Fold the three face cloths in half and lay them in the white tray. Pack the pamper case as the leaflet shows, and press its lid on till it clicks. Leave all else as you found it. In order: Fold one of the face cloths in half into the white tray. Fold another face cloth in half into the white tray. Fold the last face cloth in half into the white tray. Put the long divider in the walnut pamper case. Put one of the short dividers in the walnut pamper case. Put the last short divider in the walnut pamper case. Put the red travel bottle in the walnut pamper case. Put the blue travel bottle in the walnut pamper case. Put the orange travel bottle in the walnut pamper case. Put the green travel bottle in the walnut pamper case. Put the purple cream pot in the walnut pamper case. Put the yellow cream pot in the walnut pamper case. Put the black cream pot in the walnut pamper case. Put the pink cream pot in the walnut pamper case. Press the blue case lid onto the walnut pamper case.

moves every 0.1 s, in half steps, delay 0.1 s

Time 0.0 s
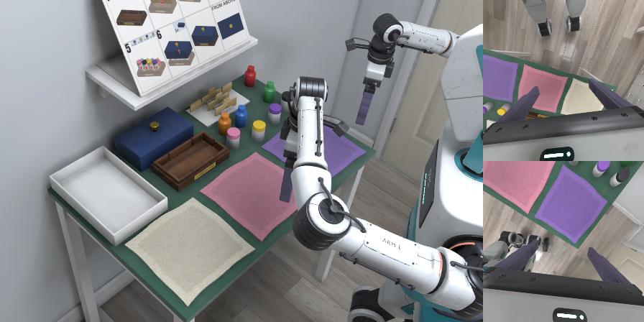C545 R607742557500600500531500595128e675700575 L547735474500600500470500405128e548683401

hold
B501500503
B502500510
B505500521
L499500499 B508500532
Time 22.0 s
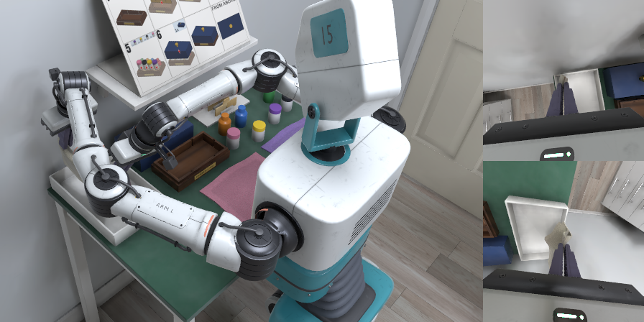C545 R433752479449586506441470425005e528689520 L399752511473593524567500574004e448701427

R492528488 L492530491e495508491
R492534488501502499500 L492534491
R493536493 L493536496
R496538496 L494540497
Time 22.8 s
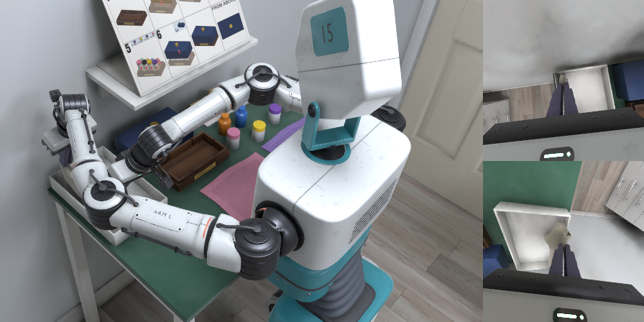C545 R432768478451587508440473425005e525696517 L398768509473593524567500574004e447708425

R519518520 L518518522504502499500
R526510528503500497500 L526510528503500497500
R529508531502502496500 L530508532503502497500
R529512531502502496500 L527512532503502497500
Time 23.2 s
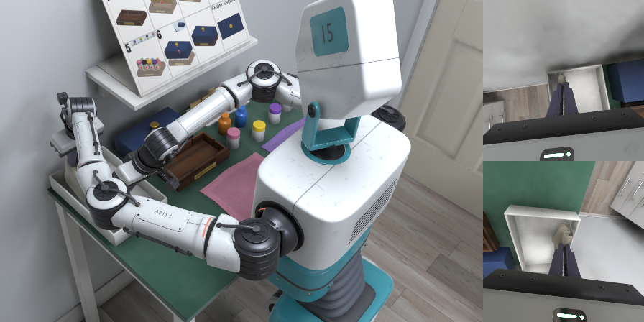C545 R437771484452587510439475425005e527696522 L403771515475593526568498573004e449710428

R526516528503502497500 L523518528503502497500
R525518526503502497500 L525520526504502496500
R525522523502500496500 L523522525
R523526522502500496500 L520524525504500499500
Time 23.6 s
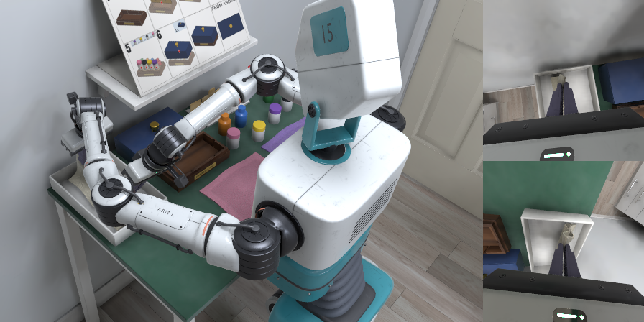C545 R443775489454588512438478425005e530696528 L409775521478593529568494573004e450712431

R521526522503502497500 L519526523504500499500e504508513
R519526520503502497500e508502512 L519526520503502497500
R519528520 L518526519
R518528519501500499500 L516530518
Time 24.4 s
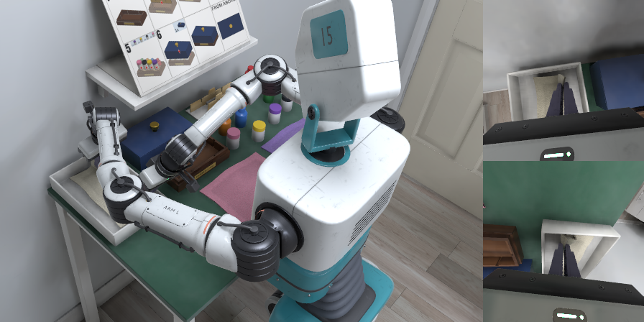C545 R450788497457589515436482425005e532701532 L416789529479593529569493572004e455718438

R505522506501500499500 L504522507498500504500
R503516503 L504518504499500501500
hold
hold
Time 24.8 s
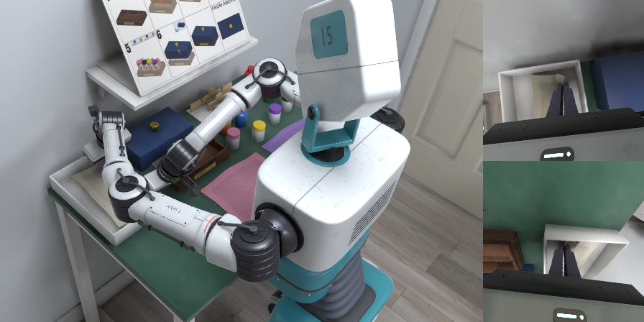C545 R451792498457589516436483425005e532703532 L417792529477593528568495573004e456720440

hold
R501500501500500500529 L499500501500500500530
hold
hold
hold
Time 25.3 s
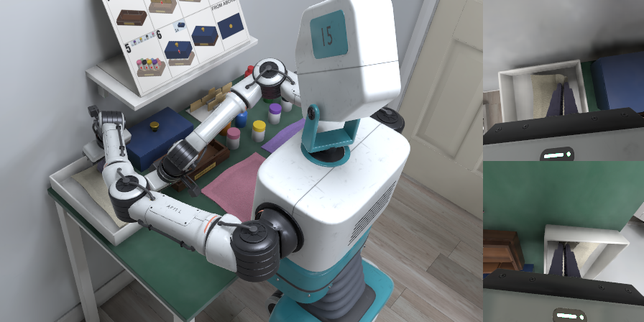C545 R451792498457589516437483425007e532703533 L416792529477593528568495573017e456720440

R500500500
hold
hold
hold
R500488500501500499500 L500490497501500499500
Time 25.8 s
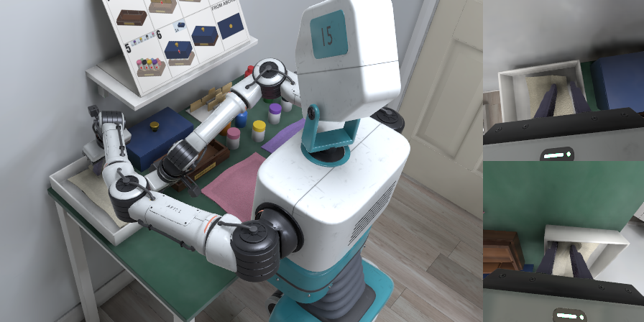C545 R451792498457589516436483425034e532703533 L416792530477593528568495573034e456720440

R500474497 L499476496503500497500
R503462494503500497500 L497460491506502495500
R507454496 L500452489507502493500
R510452490502498496500 L502452484504498493500
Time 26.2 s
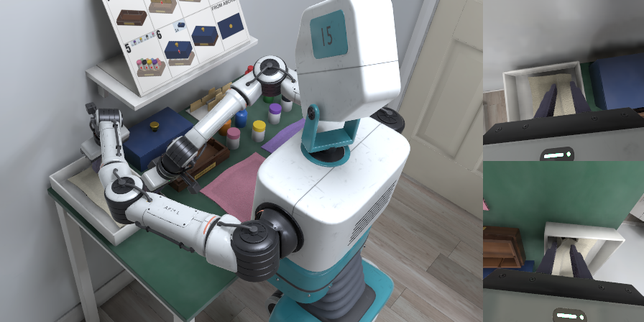C545 R451786497458589517436485425034e532698532 L416786528480593532569490572034e453717435

R517454489502496493500 L509454480502496493500e484476471
R533458486499490490500 L521456470502490493500e479474463
R550460483498486489503 L533460456499486493500
R561464481499484490500 L541466448496486493500
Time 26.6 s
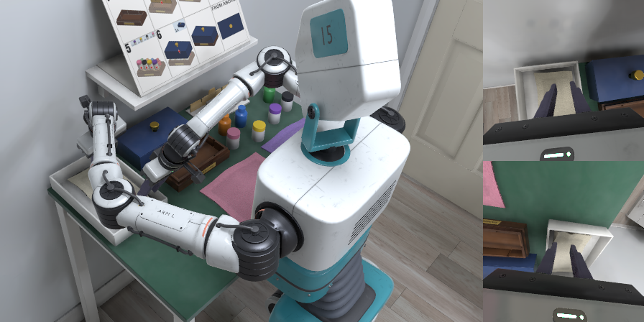C545 R457776495463592515440488421034e535691535 L419776522483593532564486576034e448712426

R566470480499486490500 L544470448496486493500
R557478482499490490500 L538476456497488494500
R543484487499492493500 L529484467499492496500
R523492495 L516494482
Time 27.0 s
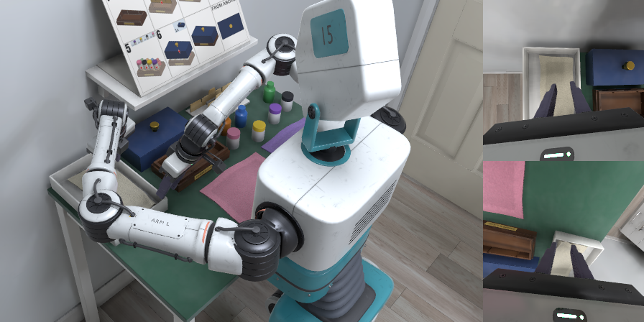C545 R470769491467594511447492416037e539686539 L428769512483594529556484582034e445710417

L504500493
hold
hold
R514500500500494497500 L511500495497494497500
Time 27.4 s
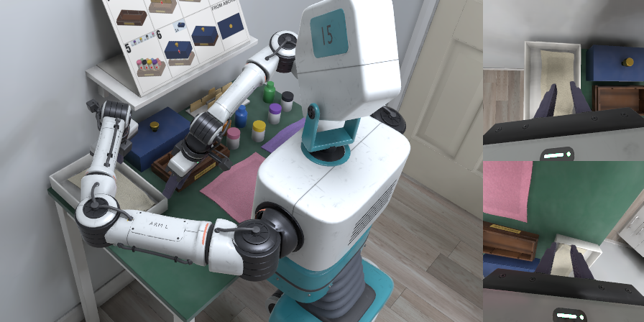C545 R472769490468594511448492415037e540686539 L429769510484594529555484582034e445710416

R530502502500486494500e515490513 L523500489496486496503
R545500504502480493500 L534500484495480494500
R555500509502476490500 L542502480495476491500
R559502510500474489500 L546500479495474491500e500490503
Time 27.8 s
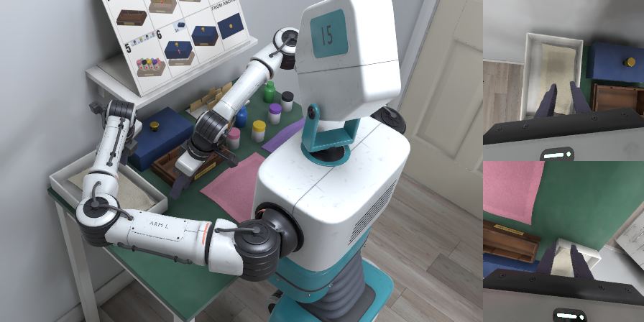C545 R480769491471595508458495409037e545684544 L435769508485596524544485588036e445710416

R560502512500474489500 L547502480493474493500
R560502515502474490500 L550502483493474493500
R559502516502474490500 L553502483493474490500
R559502519500474489500 L554502485493474490500
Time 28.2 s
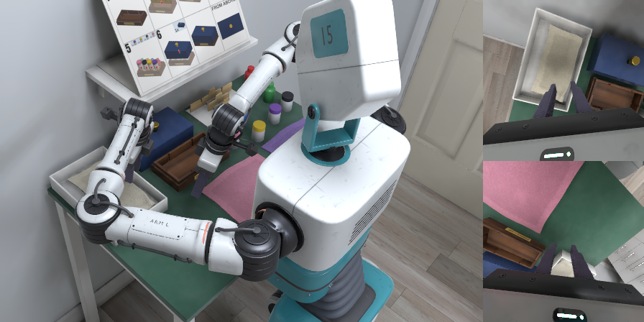C545 R493769494477597503477498403037e553684551 L446770503486598517525487596037e445709418

R557502520502474487503 L554502485493474490503
R557502523502474487500 L556502486495474491500
R557502526500474489500 L557502488495474491500
R554504529502474490500 L560502488493474490500
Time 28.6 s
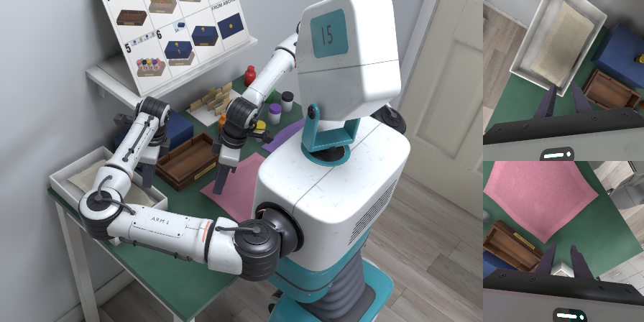C545 R506770499485599500497500400037e562685557 L458770500490599510504490599037e446710421

R554504531502474490500 L560502488493474493503
R554504534502474493500e552500523 L561506489495472494500
R557508537502472493500e557500523 L568508494497472494500
R558512542503472494500 L574512497499472496500
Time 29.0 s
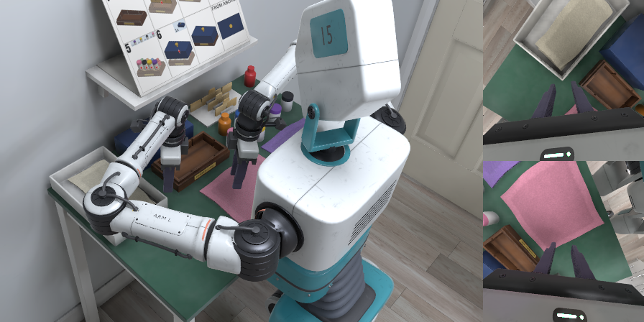C545 R518771506491600499518501402040e573685563 L472771498494600505482494598040e448711426

R561516544502472496500 L577516497499472496500e514508533
R562518546502472496500 L579518500499472496500e516508534
R561522547503472494500 L581520501499472496500
R558524547502472493500 L579524503497472494500
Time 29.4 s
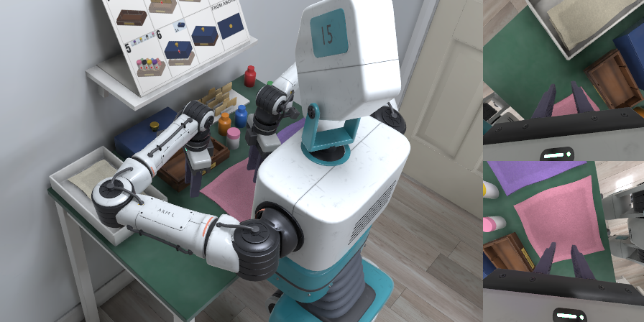C545 R532774516494600499539501408040e590689567 L490774498496600503462495592040e452714434

R557526546500472494500 L576528503497472494500
R552528544502472496500 L572528504497472497500
R545530540504472496500 L565528505497472497500
R537530534503474494500 L555530506499474496500
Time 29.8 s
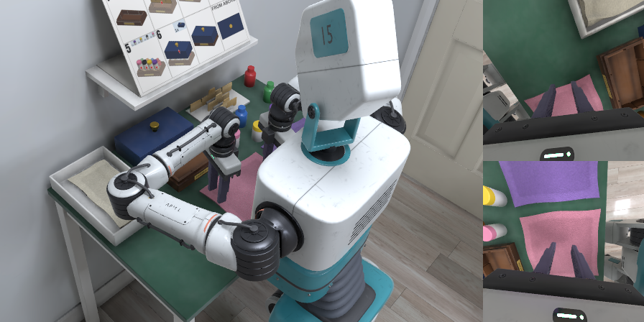C545 R543780526498600499558500418040e606695568 L506780498498600500443499582040e458719443

R530532529502478496500 L548534504500478497500
R523540528501482499500e531514498 L542540504500482497500
R519546523500486500500e523514498 L537544504500486497500
R511540515500490500500 L523540504500490500500
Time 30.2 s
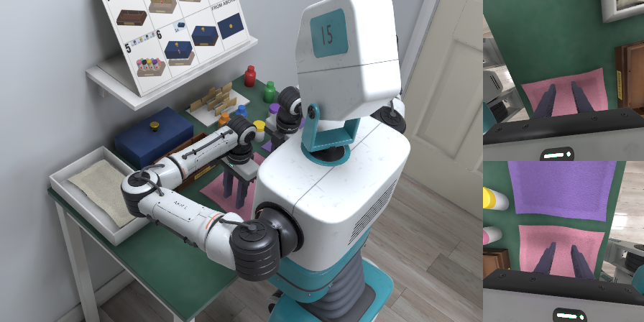C545 R550789533500600500570500429040e613699568 L517789499500600500430500572040e463725447

R505532506 L510532502
R503526503501498499500 L503526500500498500500
R500518500 L500520500
R500512500 L500512500
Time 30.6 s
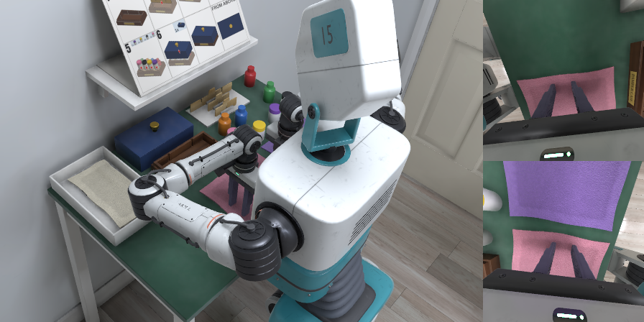C545 R551796534501600500573500431040e612701568 L519795500500600499427500569040e465728448

R500506500 L500506500
L500504500500500500497
L500502500500500500496
L500502500500500500509
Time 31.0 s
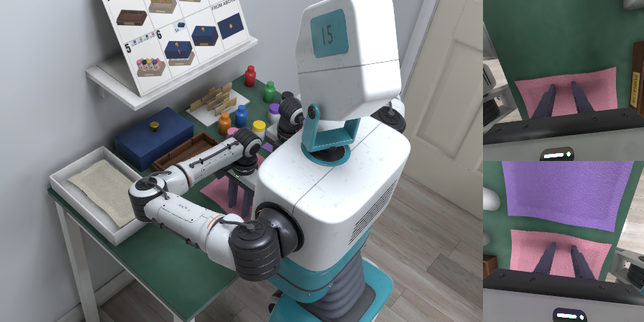C545 R551797534500600500573500431040e611701568 L519797500500600500427500569040e465729448

hold
R500502500
hold
hold
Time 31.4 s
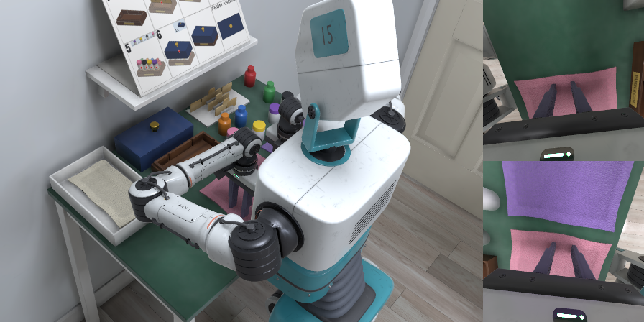C545 R551797534500600500573500431040e611701568 L519797500500600500427500569039e465729448

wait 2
R500502500500500500490 L500502500500500500490
R500502500500500500490 L500502500500500500490
R500502500500500500490 L500502500500500500490
R500502500500500500490
hold
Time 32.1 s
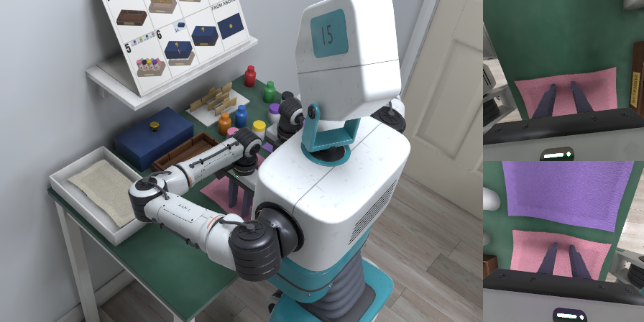C545 R551797534500600500573500432030e611701568 L519797500500600500427500569038e465729448

R500502500500500500503 L500502500500500500503
R500502500500500500493 L500502500500500500492
hold
hold
L500502500500500500490
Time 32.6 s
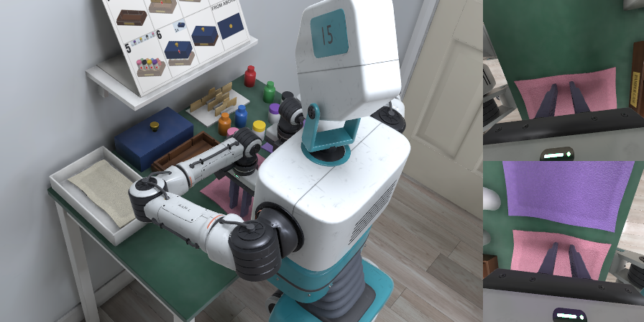C545 R551797534500600501573500432023e611701568 L519797500500600500427500569023e465729448

hold
hold
R501502499499500501490 L500502500500500500490
R501502499499500501490 L500502500500500500490
L500502500500500500490
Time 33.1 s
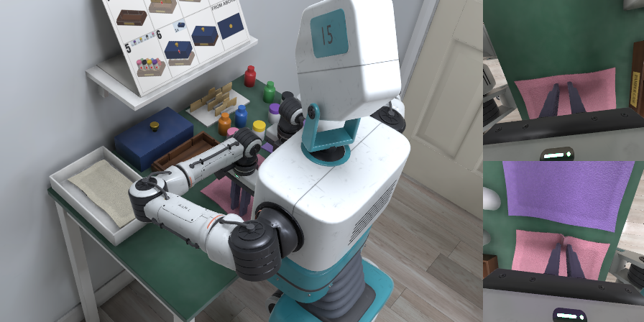C545 R551797534500600500573500432014e612701568 L519797500500600500427500569022e465729448

hold
hold
L499502499500500500503
R500502500499502499494 L499502499500500500495
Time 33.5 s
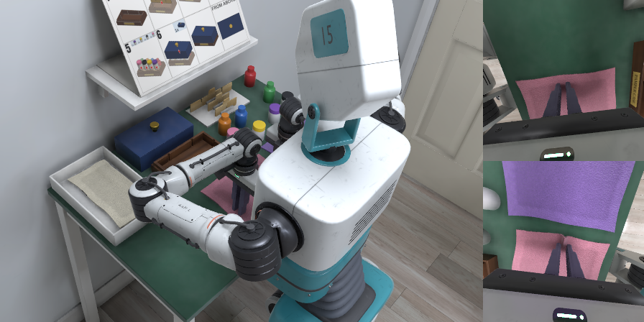C545 R551797534499600500573501432014e612701568 L519797500500600500427500569015e465729448

hold
hold
hold
hold
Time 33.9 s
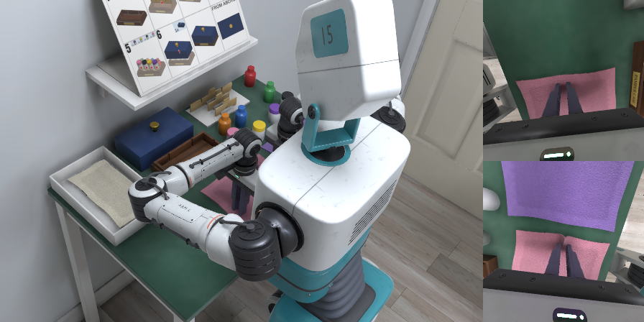C545 R551797534500600500573500431009e612701568 L519797500500600500427500569006e465729447

L499502501500500500503
R500504500501500499495 L499502501500500500495
R501504501501500499495
R501502501500500500500
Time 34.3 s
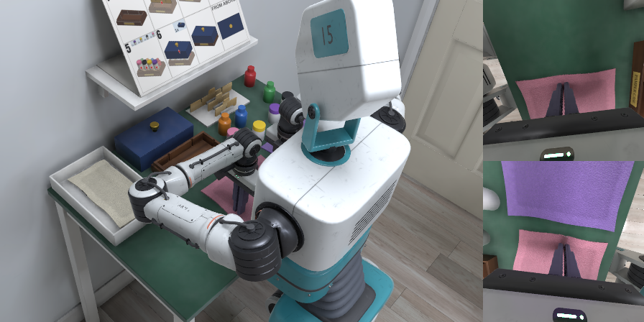C545 R551797534500600500573500431004e611701568 L519797500500600500427500569007e465729447

hold
hold
hold
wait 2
L497494500
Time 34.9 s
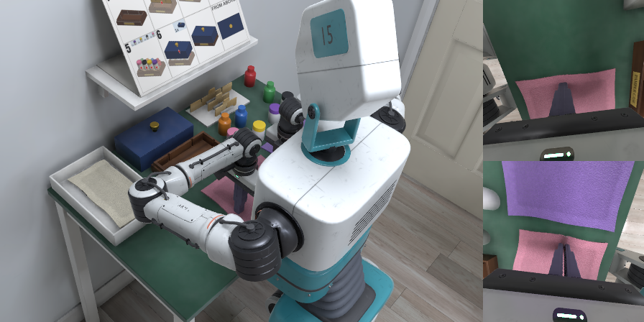C545 R551797534500600500573500431004e612701568 L519797500500600500427500569000e465729447

L497486500500500500530
L499488501
L500494503500500500540
L500496503500500500540
